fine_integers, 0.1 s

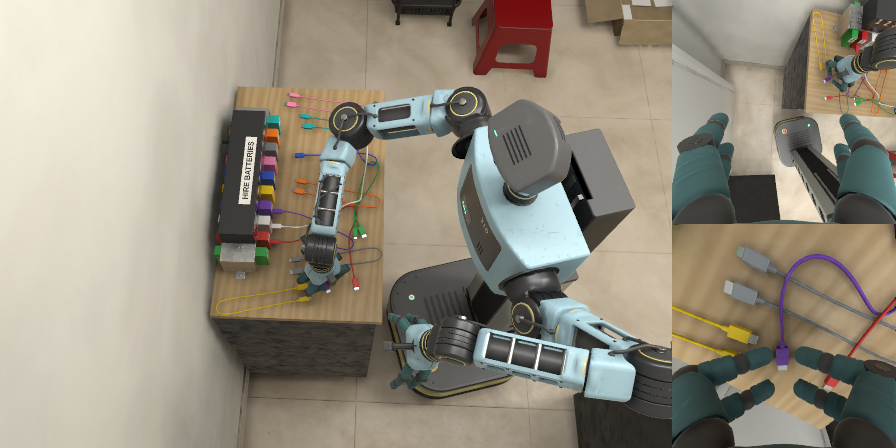R 451 -58 833, 0 0 -100, -94 -35 0, 18, tips 19 -17 109, 19 17 109, -19 17 109, -19 -17 109. L 344 229 1153, 29 -21 -93, -21 -97 15, 112, tips 19 66 131, 19 -66 131, -19 -66 131, -19 66 131. Base. Camera 522 477 2435, -8 -39 -92, -97 22 -1
45071,-5806,83260,25799,-17918,-11,1772,1858,-1700,10917,1857,1692,10917,-1857,1678,10910,-1857,-1690,10871,34412,22862,115348,29046,-2759,4683,11170,1858,6610,13104,1857,-6607,13105,-1857,-6607,13105,-1857,6614,13101,0,0,0

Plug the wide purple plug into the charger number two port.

45753,-7045,80032,25720,-18019,3,1826,1858,-1688,10937,1857,1755,10869,-1857,1663,10858,-1857,-1716,10886,34432,22825,115343,29053,-2760,4675,11170,1858,6610,13104,1857,-6607,13105,-1857,-6607,13105,-1857,6614,13101,17,-3,2
